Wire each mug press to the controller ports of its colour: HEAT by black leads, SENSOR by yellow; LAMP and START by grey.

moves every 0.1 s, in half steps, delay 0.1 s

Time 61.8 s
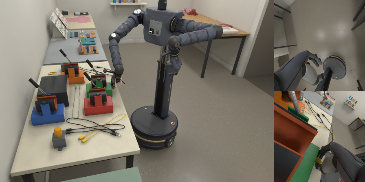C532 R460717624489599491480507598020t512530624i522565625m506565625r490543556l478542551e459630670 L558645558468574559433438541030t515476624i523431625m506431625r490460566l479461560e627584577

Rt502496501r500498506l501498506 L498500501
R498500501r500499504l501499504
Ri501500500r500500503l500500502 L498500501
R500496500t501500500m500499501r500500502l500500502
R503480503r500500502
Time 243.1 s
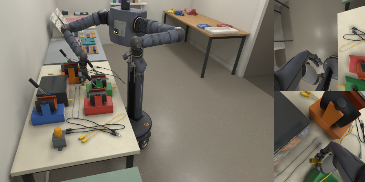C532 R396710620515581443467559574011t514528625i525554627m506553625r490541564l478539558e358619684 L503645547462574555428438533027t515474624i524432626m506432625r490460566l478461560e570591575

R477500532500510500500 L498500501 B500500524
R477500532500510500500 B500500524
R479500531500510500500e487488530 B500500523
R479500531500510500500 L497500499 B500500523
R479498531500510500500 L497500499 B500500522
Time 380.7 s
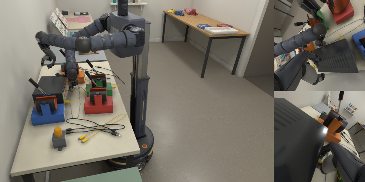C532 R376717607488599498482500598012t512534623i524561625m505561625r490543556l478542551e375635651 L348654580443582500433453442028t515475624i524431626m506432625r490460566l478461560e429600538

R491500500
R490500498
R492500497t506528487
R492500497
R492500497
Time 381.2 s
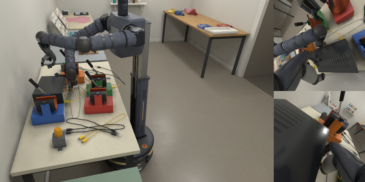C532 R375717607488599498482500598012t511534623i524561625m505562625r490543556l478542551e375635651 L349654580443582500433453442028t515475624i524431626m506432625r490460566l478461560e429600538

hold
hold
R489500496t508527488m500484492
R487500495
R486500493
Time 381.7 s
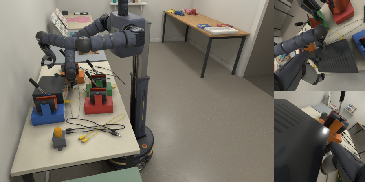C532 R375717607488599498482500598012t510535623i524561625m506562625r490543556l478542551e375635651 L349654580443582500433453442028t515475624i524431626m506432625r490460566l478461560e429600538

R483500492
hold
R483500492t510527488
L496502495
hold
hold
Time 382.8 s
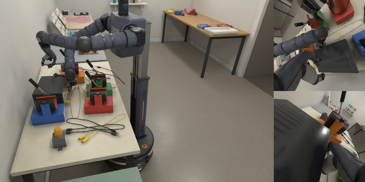C532 R374717607489599499482499598012t510535623i524561625m506562625r490543556l478542551e375634650 L349653580442582500433453442028t515475624i524431626m506432625r490460566l478461560e429600538

R483500492
R489500494
R491500493
hold
hold
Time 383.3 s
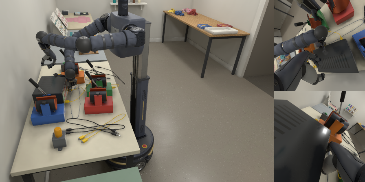C532 R374717607489599498482499598012t510535623i524561626m506562625r490543556l478542551e375634650 L349654580443582500433453442028t515475624i524431626m506432625r490460566l478461560e429600538

R483500492
R477500488
R475500487
R472500486
hold
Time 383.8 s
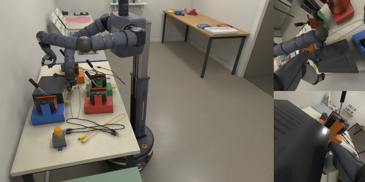C532 R373717607489599499482499598011t508535622i524561626m506563625r490543556l478542551e375634650 L349653580442582500433453442028t515475624i524431626m506432625r490460566l478461560e429600538

hold
R483500490 L493504494
R490500491
R491500493
hold
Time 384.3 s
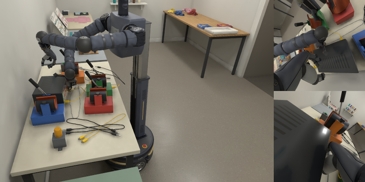C532 R373717606489599499483499598012t509535622i524562626m506563626r490543556l478542551e375634650 L349654580443582500433453442028t515475624i524431626m506432625r490460566l478461560e429600538

L497502499
R488500492
L496502500
hold
R489500494
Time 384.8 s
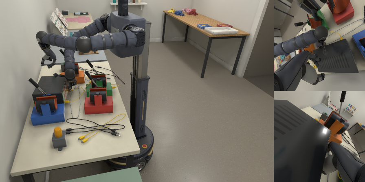C532 R373717606489599498483499598012t509535622i524562626m506563626r490543556l478542551e375634650 L349653580443582500433453442028t515475624i524431626m506432625r490460566l478461560e429600538

R494500496
R498500496
R502500499
R504500500t508526489i497485494
R504500500
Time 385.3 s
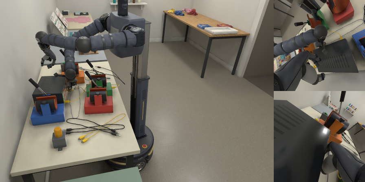C532 R374717607488599498482500598012t510535623i525561626m506562625r490543556l478542551e375634651 L348654580443582500433453442028t515475624i524431626m506432625r490460566l478461560e429600538

hold
hold
hold
R502500499t506527488
R504500498
hold
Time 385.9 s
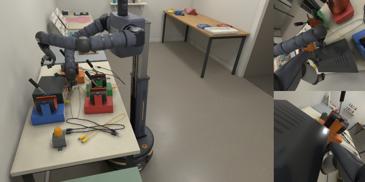C532 R374717607488599498482500598012t510535623i525561626m506562626r490543556l478542551e375634651 L348654580443582500433453442028t515475624i524431626m506432625r490460566l478461560e429600538

hold
R499500498
R497500497
R497498497
hold
R497500497
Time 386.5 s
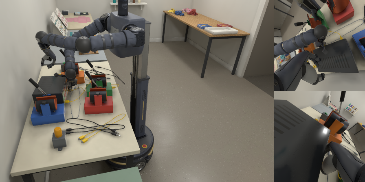C532 R374717607488599498482500598012t509535623i525561625m506562626r490543556l478542551e375634651 L348654580443582500433453442028t515475624i524431626m506432625r490460566l478461560e429600538

hold
Rt505520492i498489496m500489495
Rt502507498i499496499m500496499
R499500498t500499500i500501500m500501500
Rt500498500i500502500m499502500
R500500500t500497500i500503500m500503500
R503500501t500496500i500504500m500504500
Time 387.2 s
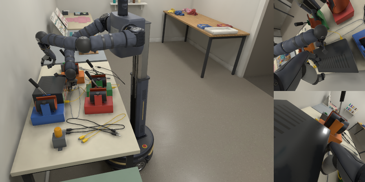C532 R374717606488599498482500598016t509533623i525564626m506564626r490543556l478542551e375634650 L348654580443582500433453442028t515475624i524431626m506432625r490460566l478461560e429600538

R505500502t503494501i500504500m500504500r500500503l501498502
R512500502500506500500t504495501m500502499r500499504l500499503
R519500503502514499500t505497501i499501499r500498507l500499504
R528502503501522497500t503498501i499500500r500499504l500499503e504504494
R532504504499526498500t502504501i499495500m500496500r500499506l501498506e501498493
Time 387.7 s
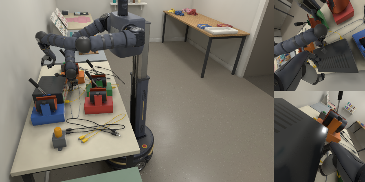C532 R376717607488599499487500599026t513527624i524568625m506568625r490541560l478541554e376635650 L348654580443582500433453442028t515475624i524431626m506432625r490460566l478461560e429600538

R527502501499530498500e502500495
R519502503499528498500t501505500i500494500m500496500
R508502503499518498500t501506500i500494500m500495500
R500500500t500505500i500494500m500495500
Rt500505500i500494500m500495500
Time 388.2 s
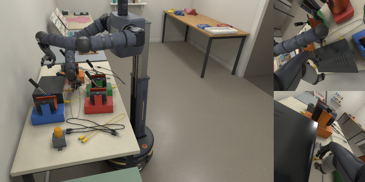C532 R382718608489599501510500600016t515532625i524561626m506563625r490540566l479539560e376636650 L348654580443582500433453442028t515475624i524431626m506432625r490460566l478461560e429600538

R497500499t500505500i500494500m500495500
R496500500t500505500i500494500m500495500
Rt500502500i500494500m500495500
R493498499t501500500i500493499m500494500
R488500498t501500499i500498499m500494499
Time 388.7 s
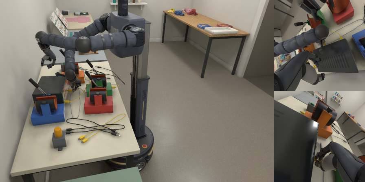C532 R382718607490599501510500599003t514537625i524553626m506557626r490540566l479539560e376636650 L348654580443582500433453442028t515475624i524431626m506432625r490460566l478461560e429600538

R484500498m500493499
R480500498m500493499
R476498495t502504499m500496499
R473498494t503513497i499494498m500496497r500500499l500500499
R470500496t504522493i498490496m499493495r500500497l501500497
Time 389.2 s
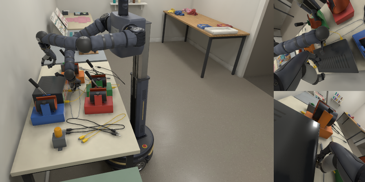C532 R381718607491600501510500599002t512533625i523550625m506550626r490540566l479539560e376636649 L349653580442582500433453442028t515475624i524431626m506432625r490460566l478461560e429600538

R468500496t505527490i497487495m499490494
R470500496t505526490r500500497l501501497
Rm498489494r500500497l501501497
R481500491t505525490i495486494
R487500490r500500497l500500498 L495504493
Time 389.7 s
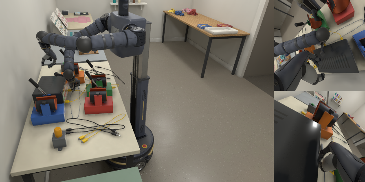C532 R380718608491600501510500599000t513537624i525550626m507551625r490540562l479540555e376636650 L349653581442582500433453443028t515475624i524431626m506432625r490460566l478461560e429600538

R487500490t505525490m499488494r500500497l500500498
Rl500500498
Rr500501497l500501498
Rt504525490i494485494
R487500490 L495504498
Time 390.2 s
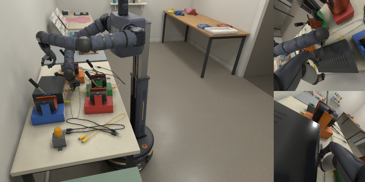C532 R380718608491600501511500599000t513538624i526551626m509551626r490541558l479540552e376636649 L349653580442582500433453442028t515475624i524431626m506432625r490460566l478461560e429600538

R497500493t503516494i496492497m497495496r500500502l500500501
R505500496t502500498i498506499m499507498r500499506l501499505
R507500497t502489500i498516500m499516500r500499505l500499504 L497502499
R510500498t502486500i500515499m499516500
R506498499i499514499m499512501r500500502l500500502
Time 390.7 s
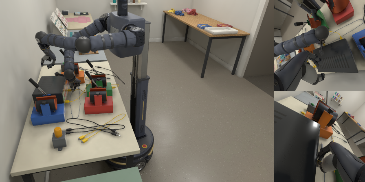C532 R380718607490599501511500599005t515536623i524556626m507558624r490540562l479540555e376636650 L348654580443582500433453442028t515475624i524431626m506432625r490460566l478461560e429600538

Rt500495500i499506500m499504500r500500502
Ri499502500r500500502
Rr500500502l500500502 L498500501
Rr500500502
R500498500
